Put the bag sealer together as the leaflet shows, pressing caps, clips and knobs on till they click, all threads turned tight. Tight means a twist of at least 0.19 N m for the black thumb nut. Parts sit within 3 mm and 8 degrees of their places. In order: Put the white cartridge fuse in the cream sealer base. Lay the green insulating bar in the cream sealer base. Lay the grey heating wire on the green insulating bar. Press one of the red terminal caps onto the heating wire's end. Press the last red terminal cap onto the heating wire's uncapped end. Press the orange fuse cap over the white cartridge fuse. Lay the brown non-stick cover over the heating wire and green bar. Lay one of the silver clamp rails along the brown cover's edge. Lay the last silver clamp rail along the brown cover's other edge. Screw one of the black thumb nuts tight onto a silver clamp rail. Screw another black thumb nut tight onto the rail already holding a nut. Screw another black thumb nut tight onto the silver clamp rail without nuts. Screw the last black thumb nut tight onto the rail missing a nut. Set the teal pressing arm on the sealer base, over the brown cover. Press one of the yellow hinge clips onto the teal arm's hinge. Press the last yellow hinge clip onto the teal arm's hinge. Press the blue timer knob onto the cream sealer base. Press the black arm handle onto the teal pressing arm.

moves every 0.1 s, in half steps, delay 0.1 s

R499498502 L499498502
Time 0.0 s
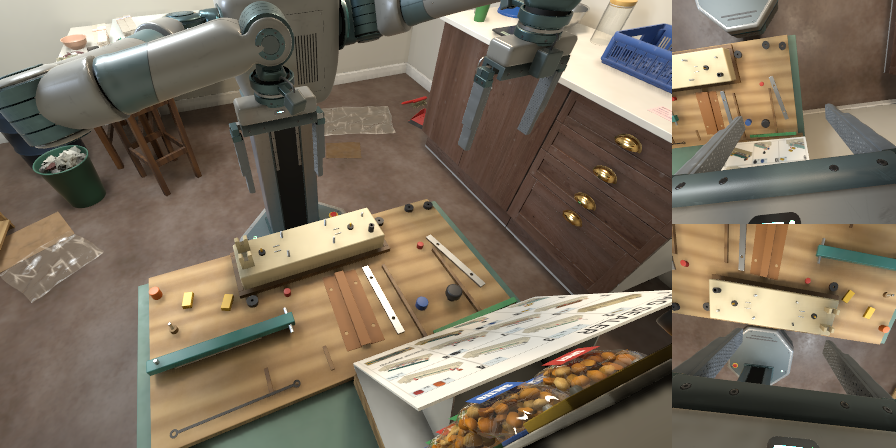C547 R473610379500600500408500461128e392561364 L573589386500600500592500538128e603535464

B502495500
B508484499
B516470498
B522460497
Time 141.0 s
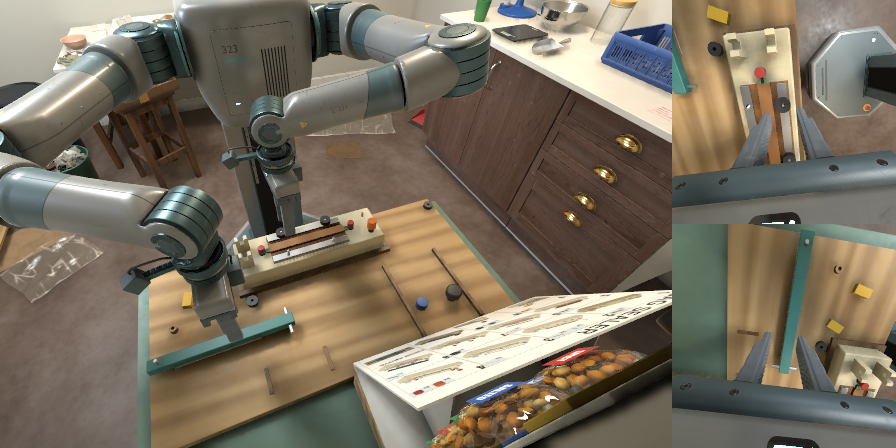C547 R453642317500600500462500593040e372574343 L471644381500600500454500589040e551557401

R501512557500434500500 L627490556500382500500
R500516569500404500500 L630494558500378500500
R499518570500388500500 L630498558500376500500
R498522565500380500500e494508501 L630502558501376498500e604502613
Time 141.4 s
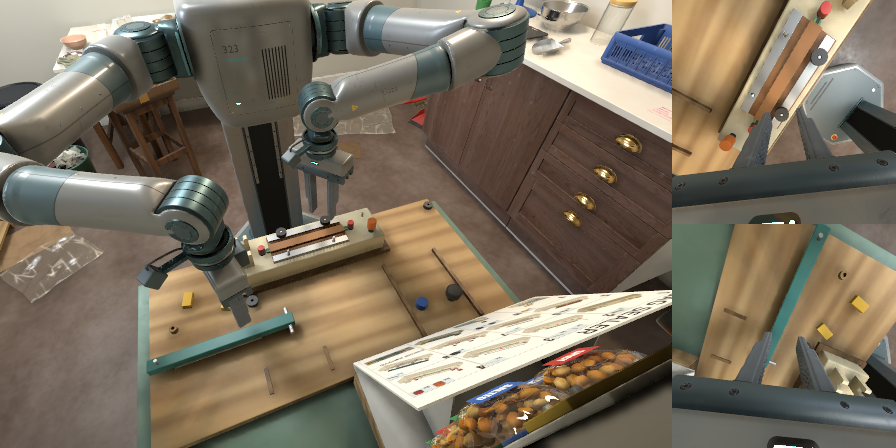C547 R453644326500600500432500574040e370575344 L493642390499600499408500538040e571554416

R499528560500378500500 L629504557503376500500e597506620
R500538556502382501500 L629506557503376500500e589510627
R499550553502388501500 L629510557501376498500e583512635
R498556540502410501500 L632514556501376498500
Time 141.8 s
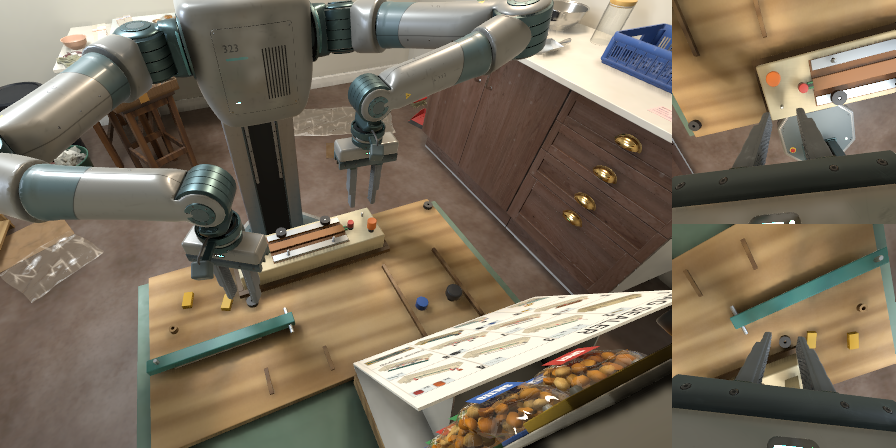C547 R453649337500600500400500508040e368577344 L516643400499600500407499463040e590555438

R499552526500442500500 L630518555501376498500
R499538512500472500500 L629524557501376498500
L629530557501376498500e542536642
L621540554501384498500e529536628
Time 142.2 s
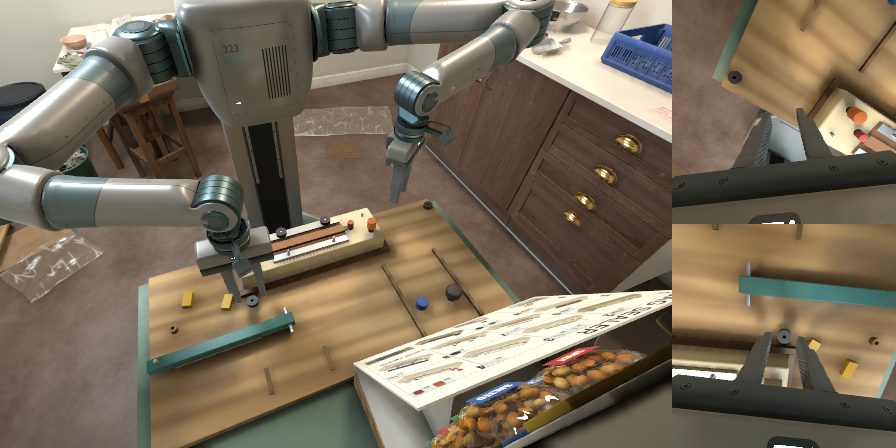C547 R453658342500600500406500466040e368582344 L540646410499600500460499408040e603560465

L607550546501398498500e520534607
L579554537501422498500
R497500500 L548548522501452498500
L522534511500476497500
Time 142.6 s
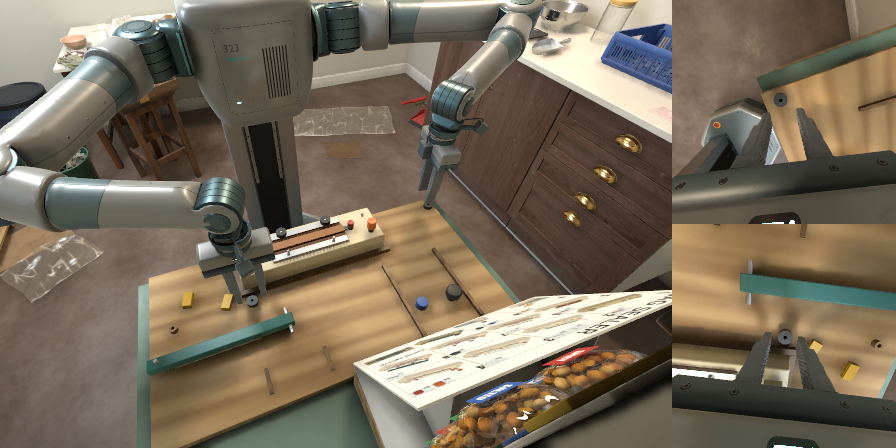C547 R453659343500600500406500465040e369583344 L560655419499600500524500403040e607567487

L506518502
hold
hold
hold
